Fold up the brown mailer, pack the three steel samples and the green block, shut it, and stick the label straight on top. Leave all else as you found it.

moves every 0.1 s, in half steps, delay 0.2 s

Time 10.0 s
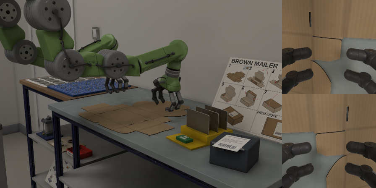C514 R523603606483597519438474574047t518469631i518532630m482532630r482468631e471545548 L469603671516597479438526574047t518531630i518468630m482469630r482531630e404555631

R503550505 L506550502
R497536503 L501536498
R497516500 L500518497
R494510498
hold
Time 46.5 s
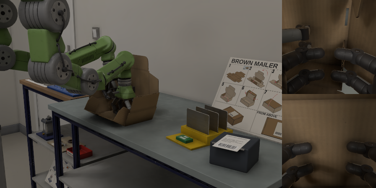C514 R480616621500600501436500577047t518470631i518533631m482533631r482468631e445561553 L467602645515598486438520576012t518514631i518486630m482486630r482510628e395554613

R500402477503500503500t500505498i500491497m500492498r500508498 Lr500513508
R488420451506500508500t500500501i500501502m500500502r500499502 Lr500514509
R476440429513500513500i500501502m500501502r500499502 Lr500514509
R468452415516500515500t500497502i500502503m500501503r500498503 Lr500515509
R464466411516500515500t500504501i500498501m500498501r500502501 Lr500515509
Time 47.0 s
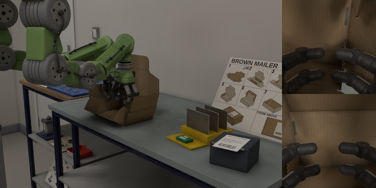C514 R478595612496600506436493576031t518476630i518523629m482523630r482477629e443555545 L467601646515598486438520576012t518514631i518486630m482486630r482511629e395554613

R456486415513500513500t500503500i500497500m500497500r500503500 Lr500515509
R447510423507500511500i500499500m500499500r500501500
R437532431t500501499i500498499m500498499r500502499 Lr500514508
R440550444t500504499i500495498m500494498r500505498e449522430
R456562462t500499500i500499500m500499500r500501500
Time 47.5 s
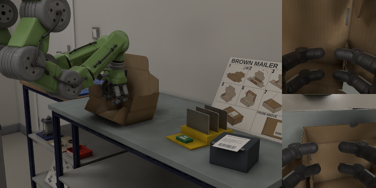C514 R466593591487598517437479575027t518478630i518521630m482521630r482479630e432560523 L467601645515598487438520576012t518514631i518486630m482486630r482513631e395554613

R483550486t500500501i500501501m500501501r500499501 Lr500514508
R513512513
R538478533
R550470543
R553478546
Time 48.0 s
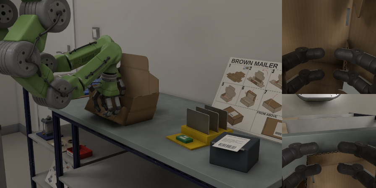C514 R464600589487598516437479575025t518479631i518520630m482520631r482480630e429562520 L467601645515598487438519576012t518514631i518486630m482486630r482514631e395554613

R548492542
R544504538
R539514534
R533518529r500499501
R519514515r500498501
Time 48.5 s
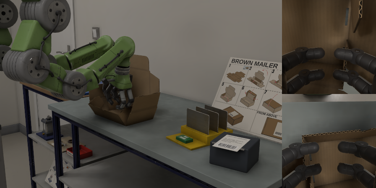C514 R475597598486598516437479575025t518479631i518520630m482520631r482480630e437560530 L467601645515598487438519576012t518514631i518486630m482486630r482514631e395554613

hold
Rr500498502
Rr500498502 Lr500513507
hold
R500508503r500498502
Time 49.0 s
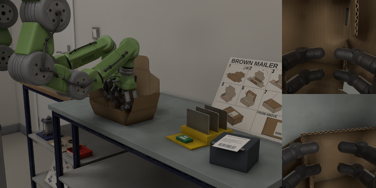C514 R478599601487598516437480575025t518479631i518520630m482520631r482480630e441560534 L467601645515598487438519576012t518514631i518486630m482486630r482514631e395554613

R506514508
R513520513502498501500
R516522513
R512522510r500498501 L493520497
Rr500499500 L486516491493498502500
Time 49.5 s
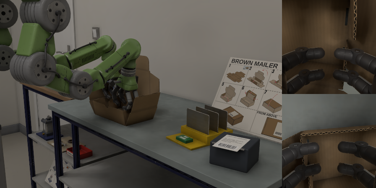C514 R481600603487598516437480575023t518481629i518520630m482520631r482479632e443560536 L467601645515598487438520576012t518514631i518486630m482486630r482514631e395554613

Rr500501499 L479512485
Rt500496504 L475514480495498503500
R494514498502500501500 L477518481r500512505
L484526487r500510504
Rt500495505 L494526495
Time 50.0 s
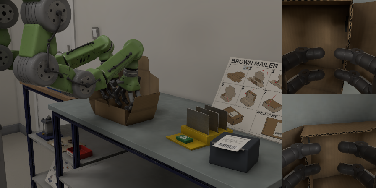C514 R482600604488598515436480575022t518482628i518520630m482520631r482479631e444560537 L463601642514598486437520575012t518514631i518486630m482486630r482516633e391555610

L498524499r500508504
Rt501495505 Lr500508504
Rt501495504 Lr500507505
Rt501495504
R495518496t500495504 Lt500502502r500506505
R495502496t500494504 Lt500503502
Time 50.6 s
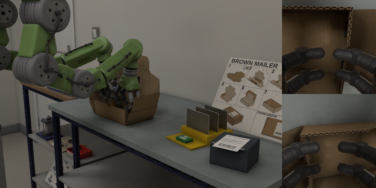C514 R482600605488598515436481575024t519481630i518520630m482520631r482479631e444560538 L463602642514598486437520575010t518513629i518486630m482486630r482516631e391555610

R495464496 Lr500506505
R504426495503500503500m500501500 Lt501503503r500505505
R518404494505500504500t500501499 Lt501503503
R536414488508500506500t500503497i500502500m500502500r500499500 Lr500505505
R566442479511500509500m500501500 Lt500504503
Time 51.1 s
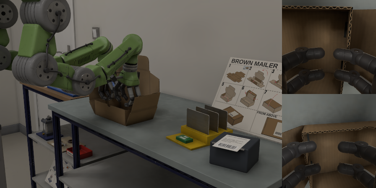C514 R482590604487598516436479574029t519475634i518520630m482520631r482479631e445553538 L463602642514598486437519575010t519513629i518486630m482486630r482515631e391555610

R588464471513500513500t500500498i500502500m500502500r500498500 Lr500506504
R597476466514500514500 Lt500505504
R595486459514500511500t500498500i500502500m500503500r500497500 Lr500506504
R585506446512500510500t500499500i500502500m500502500
R575524437511500509500t500498500i500503500m500503500r500497500
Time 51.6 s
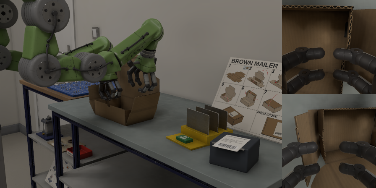C514 R499578598478594525439467572029t519477631i518522631m482522631r482478631e455546539 L463602642514598486437520575011t519513630i518486630m482486630r482514631e391555610

R563542435511502509500e534508471
R546560447511502506500t500497500i500503500m500503500r500497500e521520474 Lt500504504
R521584474509500505500
R496592502506500505500t500497500i500503500m500503500r500497500
R473574530t500497500i500504500m500503500r500497500 Lr500507504
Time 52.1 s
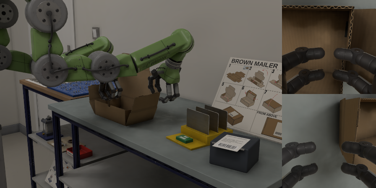C514 R517585583470589535443454568035t519474631i518526631m482526631r482474631e466546533 L463602642514598486437520575011t519514630i518486630m482486630r482513631e391555610

R457546550i500503500 Lt500504503
R445518564501500498500
R442502569
R441498566498500499500 Lr500508504
R446496560494500495500 Lt500504503
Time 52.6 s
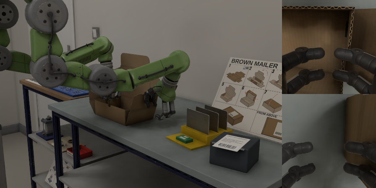C514 R509601593468587538444450566043t519471631i518530631m482530631r482470631e461557535 L463602642514598486437519575012t518514631i518486630m482486630r482513631e391555610

R453500555484500487500 L496522499
R458506548478500480500r500500499
R462518544470500473500m500503501
R468528533467500471500i500504503m500505502
R479532519475502474500i500506504 Lr500505504
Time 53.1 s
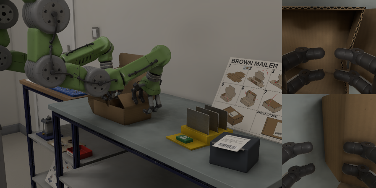C514 R499600605475592530440461570040t519470631i518527629m482527629r482470631e456558540 L463602642513598486437519575012t518515631i518486630m482486630r482515631e391555610

R488534508482502478500i500508506m500509505 Lr500504503
R496528502488500477500i500507505 Lr500504503
R500518500495500478500t500501500i500499502m500499501r500501500 Lt500502501
R503512497506502474500i500496500m500497499
R502508494516502471500t500502500i500499500m500496499r500503500
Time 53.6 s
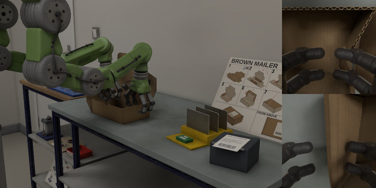C514 R495606609498599511435490575048t519470631i518534632m482533632r482470630e448560544 L463603642513598486437520575012t518515631i518486630m482486630r482513631e391556610

R502504494520502470500m500497499r500502500
R502504494520502470500t500501499i500498499
R505504494520500470500t500503498i500492498m500494498r500505498
R505506494521500471500m500495498 Lr500507504
R504506495521502471500t500503500i500492498m500495499
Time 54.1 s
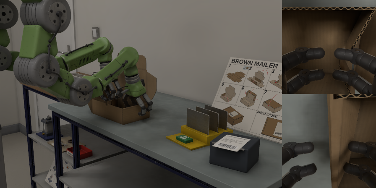C514 R496607609522594525435495576046t519473630i518534631m482529631r482473630e438569532 L463603642514598486437520575012t518514631i518486630m482486630r482513630e391556610

R504504495520502470500t500503500i500493498m500496499r500503500e460516444
R505504494520502470500i500493498m500495499r500503500
R506506492520502470500t500503499i500492498m500495498r500504499
R508510491520502470500i500491498m500495498 Lr500508504
R509510492517500473500t500502499i500490498m500494498r500503499
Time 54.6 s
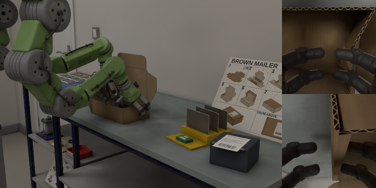C514 R497606609545580540435498576037t519477629i518530630m482524629r482479629e428573519 L463603642514598485437520575012t518514631i518486630m482486630r482513630e391555610

R510512490510500485500i500489498m500494498r500503499 Lt501502502
R510514490t500502499i500488497m500493497r500503499
R512516489i500487497m500493497r500503499
R512518489t500502500i500487497m500492497r500503499 Lt500504502
R512520489497500497500i500486496m500491496
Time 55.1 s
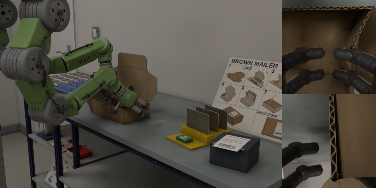C514 R497606609555568548435498576034t519480628i518530629m482523629r482483627e425575513 L463603642514598485437520575010t519513630i518486630m482486630r482513631e391555610

R510520488t500502499i500486496r500503498
R511522486t500502499i500486496m500491497 Lt500505503r500509504
Rt500502499i500487496m500492497r500503499 Lr500509505
R510514490t500507498i500482494m500488496r500508498
Rt500508498i500483494m500489496r500508498 Lr500509505
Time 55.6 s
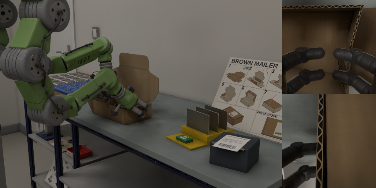C514 R498608609555568548435499576027t519482627i518526628m482518627r482487625e424576513 L463602642514598486437520575011t518513630i518486630m482486630r482513630e391555610

Ri500483494m500489496r500509497
Ri500482493m500488495r500510496 Lt500504503r500509505
Rt500505498i500481492m500487494r500510495
Ri500480491m500486493r500511494 Lt500503503r500509505
Rt500506497r500512494 Lr500509505
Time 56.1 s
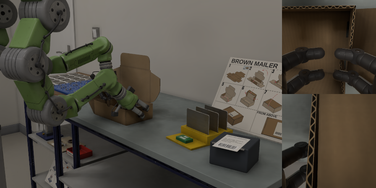C514 R498608608556567549435499576020t519487627i518523629m482515627r482488626e424576513 L463602642514598486437520575012t518515630i518486630m482486630r482514630e391555610

R507516495i500479490m500485492r500513493 Lr500509505
R507520495t499507496m500484491 Lt501503503r500509506
R505522497i500478489r500514492 Lr500508506
R504524495t500508495m500483490r500515491 Lt501502503
R503526497i500477488r500516491
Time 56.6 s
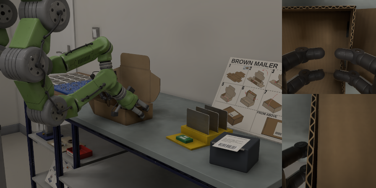C514 R498608608556567549435499576019t518487627i518523629m482515627r482488627e424576513 L463602642514598486437520575012t519515631i518486630m482486630r482515631e391555610

R504528498t500509495m500482489r500516490 Lr500507505
Ri500476487r500517490 Lt500503503r500507505
Rt500510494m500482489
Lr500506504
Lt500504503
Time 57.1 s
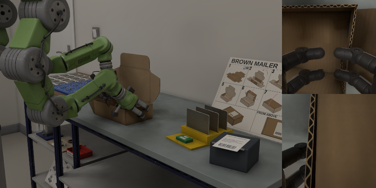C514 R498608608556567549435498576019t518487627i518522628m482515627r482487626e424576513 L463602642514598486437520575011t519513631i518486630m482486630r482515632e391555610

R503528497 Lr500506504
R503528497 Lr500505504
hold
Ri500484490m500484492 Lr500506503
Rt500512496i500484493m500481491r500519491
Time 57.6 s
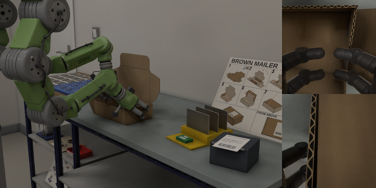C514 R499608608556567549435499576006t519489625i518511625m482512625r482489625e424576513 L463602642514598486437520575011t519514631i518486630m482486630r482514631e391555610

Rt500512495i500484492
hold
Rm500481489r500519489 Lt500504502
Rt500511494i500486491m500482490r500518490
Rt500508496i500489494m500486493r500514493
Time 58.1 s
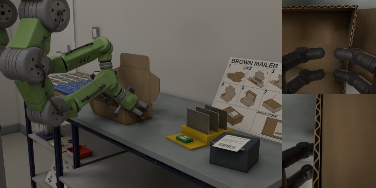C514 R498608608556567549435500576005t519490627i518511626m482511626r482489626e424576513 L463602642514598486437520575011t519514631i518486630m482486630r482514631e391555610

Rt499506497i500492496m500489495r500511495 Lr500505503
R502528501t499505499i500494498m500491497r500509497
Rt500504499i500496499m500492498r500508498
R503528500t500503499i500497499m500493498r500507498
R503524500t500503499m500494498r500506498
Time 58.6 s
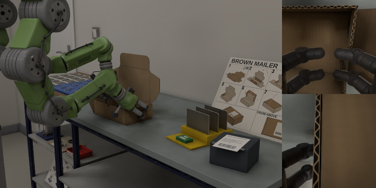C514 R498609608556567549435500576005t518489627i518511626m482511627r482489627e424576513 L463602642514598486437520575012t518514630i518486630m482486630r482514631e391555610

Rt500502499i500498499m500495498r500505498 Lt500504503
Ri500499500
hold
Rt500502500m500496499r500504499
L497514500t500503503
L497476500
L495432503t500505503i500497500m500497500r500508503
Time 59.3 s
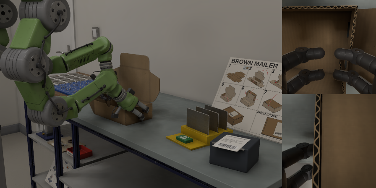C514 R498610608556568548435500576006t518489628i518511627m482511627r482490627e424576513 L463602642514598486437520575012t518515631i518486630m482486630r482514631e391555610

L488406521494498495500t500502499r500503499
L476412542489498491500t500500497r500499497
L460434568484498487500t500503497i500495500m500495500r500501497
Ri500499500 L448454586483498486500t500501499i500497500m500497500r500499498
L438480592483498486500t500505500i500493500m500493500r500505499e478484549
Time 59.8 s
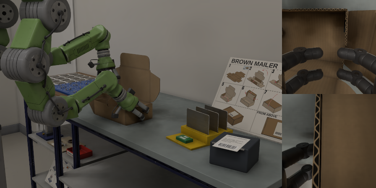C514 R498610608555568548435500576006t518489628i518511627m482511628r482490627e425576513 L460587645516597482437524574018t518518632i518484630m482484630r482520632e391547613

L434502591484498487500t500502500i500497500m500497500r500502500e478496549
L433526585486498489500t500505500i500494500m500495500r500506500e478508549
L437544575488498490500t500501500i500499500m500499500r500502500
L458576546491500492500t500505500i500495500m500495500r500505500
L489594514494500492500t500501500i500499500m500498500r500501500
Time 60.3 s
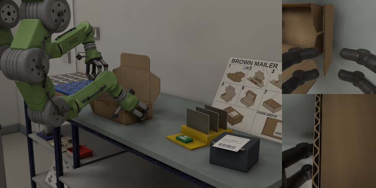C514 R498610608555568548435500576006t518489628i518511627m482511628r482490627e425577513 L444584669529590467440544567031t518524631i518476630m482477630r482524630e384544627

L519584480497500495500t500506500i500494500m500494500r500505500
L541554456t500504500i500496500
L555524439500500500500
L561506431
L559498434502500501500
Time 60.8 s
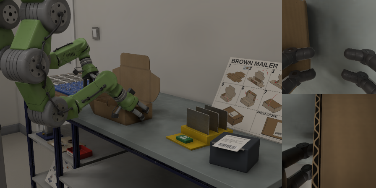C514 R498610608555568548435500576006t518489628i518511627m482511628r482490627e425577513 L445601668533587463443550565042t518529631i518471631m482471631r482529630e384554625

L555498439505500504500
L550500445512500510500
L545504451522500518500
L539514455528500526500m500497502
Rt500502499 L532528461533500529500i500494503m500495503
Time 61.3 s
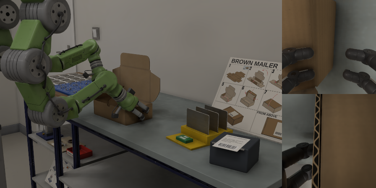C514 R498610608555568548435500576006t518489628i518511627m482511628r482490627e425577513 L457601654530589467441545567040t518530631i518473629m482473629r482530630e387555618

L519528480531498522500i500495503m500496502
L508522494526498513500i500496503
L500518500522498508500m500499501
L498516499522500505500t500498500i500499501m500503500r500499500
L498512499523500493500t500497499i500504498m500503499r500497499
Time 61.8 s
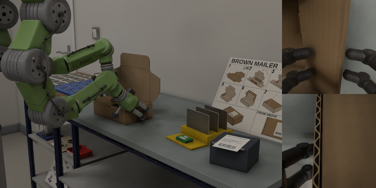C514 R498610608555568548435500576006t518489628i518511627m482512628r482490627e425577513 L463605647512599492434514574046t518530631i518468631m482468631r482530630e392557611

L499506502525498482500t500495499i500507497m500505498r500494498
L496504502526498477500
L497502503526498477500i500506499m500503499
L497502503526498475500t500497499i500506499m500503499r500496499
L497504503526498475500t500497499i500506499m500504499r500495499
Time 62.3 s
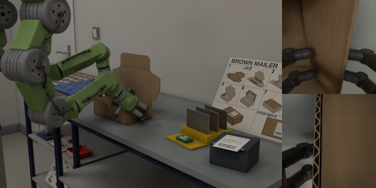C514 R498610608555568548435500576006t518489628i518511627m482512628r482490627e425577513 L463607648520597511434506575039t518526630i518471630m482473630r482526629e385563604

L497504503527500476500t500496499i500505499m500504499r500495499
L499504502527500476500t500496500i500506499m500505499r500494499
L497504503526498475500t500495500i500506499m500505499r500494499
L497504503526498475500t500495499i500507498m500506498r500493498
L497504503527498476500t500494498i500507498m500506498r500492497
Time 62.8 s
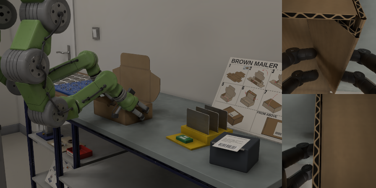C514 R498610608555568548435500576006t518489628i518511627m482512628r482490627e425577513 L463607649542584534434502575028t518521629i518477629m482478628r482521629e368572594

L500506503526500477500t500494498i500508498m500506498r500492497
L502506501515500484500t500494499i500508499m500506499r500492497
L500508503i500509499m500506499r500491497
L500510503t500494499i500510498m500505499r500490496
L500512503t500494498i500511496
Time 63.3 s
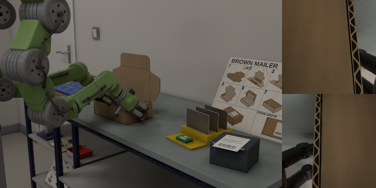C514 R498610608555568548435500576006t518489628i518511627m482512628r482490628e425577513 L463607650554569548433500575018t518516628i518481628m482486626r482516628e359575590

Rt500501500 L500512503t500494498i500511495m500503498r500490495
L499514504i500512495m500504498
L499516504t500494498i500513495m500506497r500490495
L499518504t500494498i500513494m500507496r500490494
Li500514494m500508496r500489494
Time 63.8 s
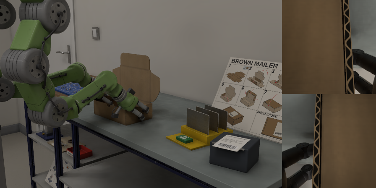C514 R498610608555568548435500576006t518489628i518511627m482512628r482490628e425577513 L462608651555568549434501575015t518514627i518482629m482489626r482513628e358575590

Rm500495498 Lt500494497m500509495
Lt500493497i500514493r500488493
Lm500510494
Li500514493m500511494r500487493
Lt500492497i500515492m500512493
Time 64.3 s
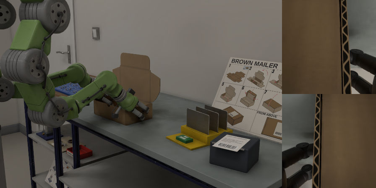C514 R498610608555568548435500576006t518489628i518511627m482512628r482490628e425577513 L462608651555568549433501575012t518513627i518485628m482489625r482512627e358575590

Lr500486492
Ri501499500 L500520503t500494498i500513493m500510494r500488494
L500522503t500496499i500510495m500507496r500491496
L500526503t500498500i500508497m500505497r500494498
L500530503t500499500i500506498m500504498r500495498
